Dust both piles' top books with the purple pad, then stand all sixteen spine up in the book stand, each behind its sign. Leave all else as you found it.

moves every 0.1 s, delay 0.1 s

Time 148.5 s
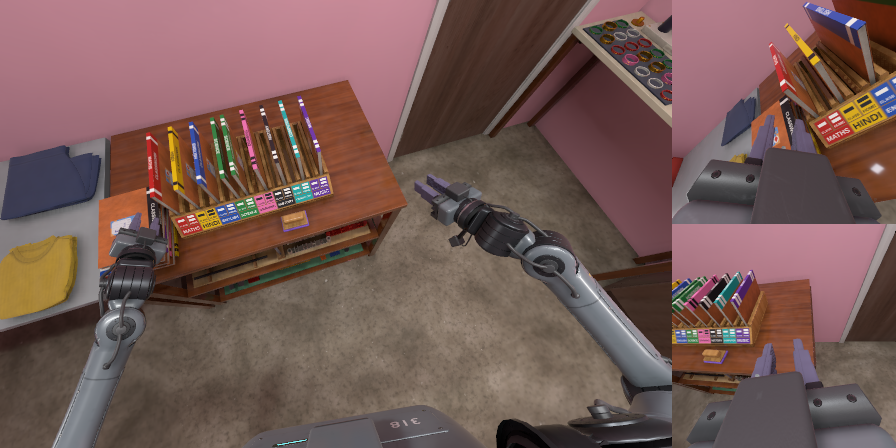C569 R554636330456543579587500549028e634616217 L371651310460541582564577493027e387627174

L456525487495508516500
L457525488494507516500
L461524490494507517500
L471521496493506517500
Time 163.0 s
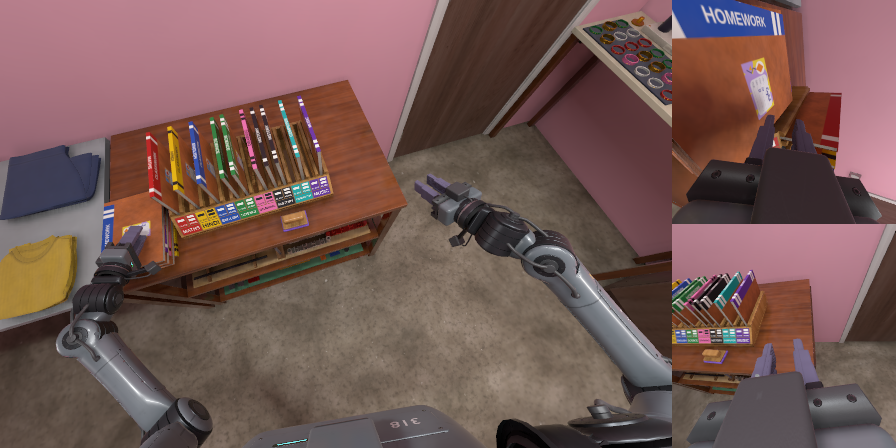C569 R554635330456543579587500549028e634616217 L353669307484540590518411543027e421649196

L482514495504496485500
L492516500502498490500
L498514501501499495500
L500507501
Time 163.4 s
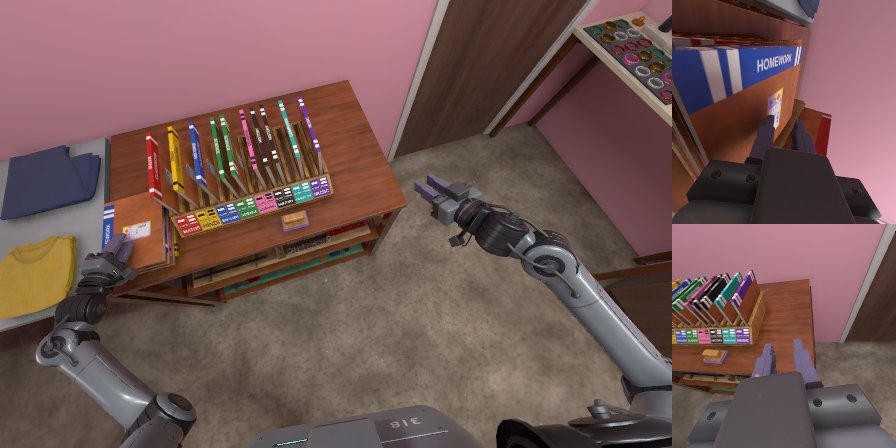C569 R554635330456543579587500549028e634616217 L343673304487537592496407537027e414647199

L501504500
hold
hold
L503504493
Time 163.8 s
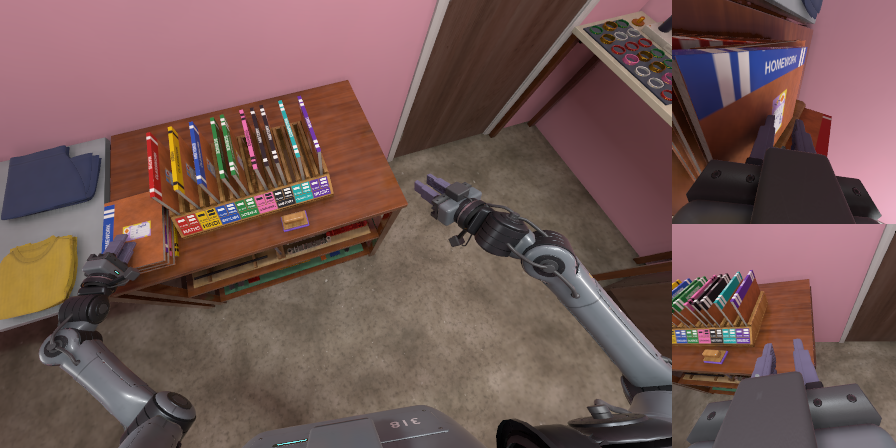C569 R554635330456543579587500549028e634616217 L343674304487536592495407536026e414647199

L505503485
L507503478
L508502478
L506495484
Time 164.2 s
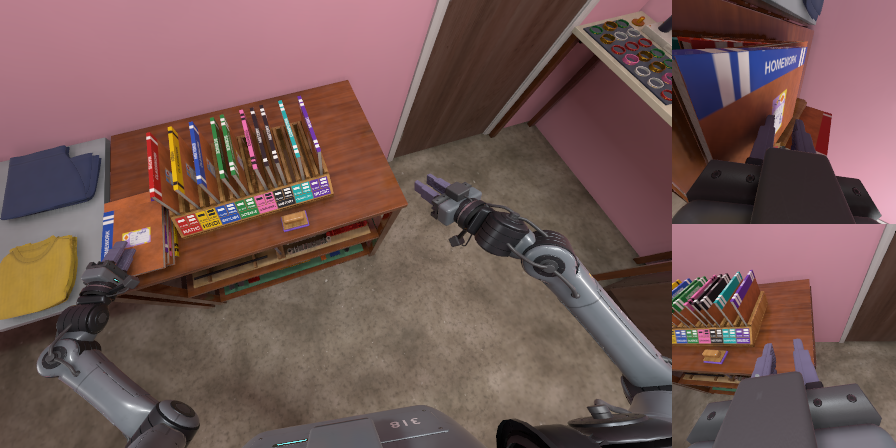C569 R554635330456543579587500549028e634616217 L344674297487536592495407536027e417648196

L504488488
L499489480501500500500
L495496469503500501500
L493501463504500501500
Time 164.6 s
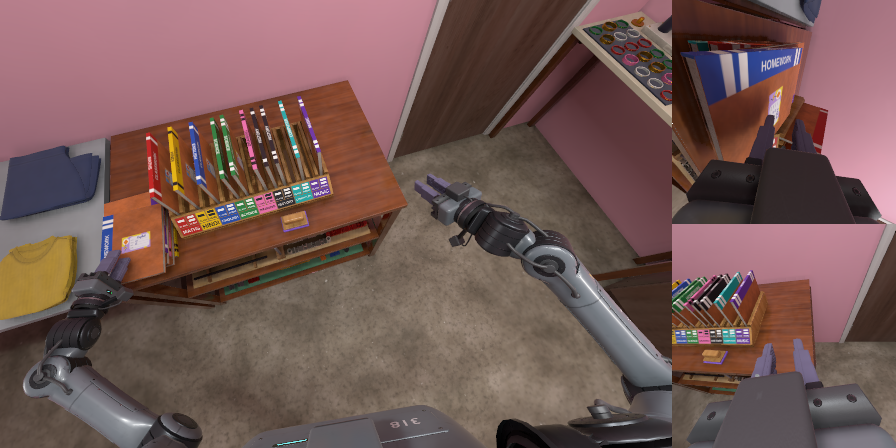C569 R554635330456543579587500549028e634616217 L345671291487536592495407535027e419648190

L494502463505500501500
L493501464505500501500
L493503466505500500500
L493511472510500501500
